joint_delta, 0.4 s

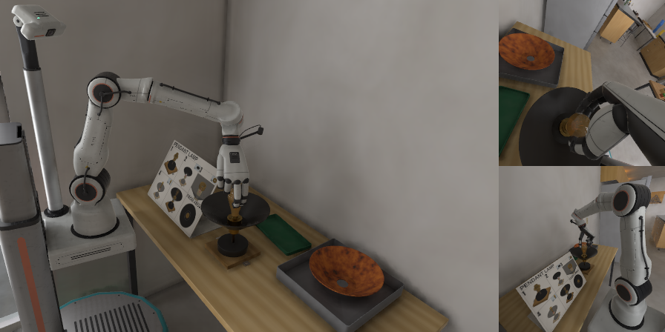R joints 22 7 98 -50 87 67, 517 -261 255, 8 22 -97, -29 -93 -23, 54, tips 23 27 177, 34 101 178, 10 102 178, -15 61 79, -31 60 72. Torso joints 458. Camera -58 -1252 905, 48 77 -42, 86 -50 8

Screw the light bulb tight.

R500601372448781793485t499518496i499488498m499488497r500500500l501500500
